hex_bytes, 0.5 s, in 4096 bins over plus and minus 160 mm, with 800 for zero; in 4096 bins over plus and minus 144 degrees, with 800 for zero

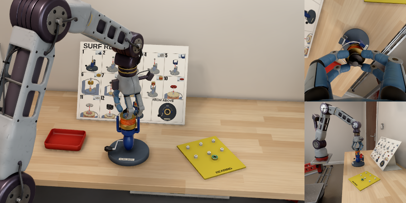R -70 787 1290, -1 100 0, 47 0 -88, 25, tips 19 -20 131, 18 21 131, -18 21 131, -18 -20 131. Camera 952, 1 50 87, 100 -1 0

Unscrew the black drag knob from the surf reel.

8038047FF804801A61E7A8008538008007987FC80079A7FF80086D7FF
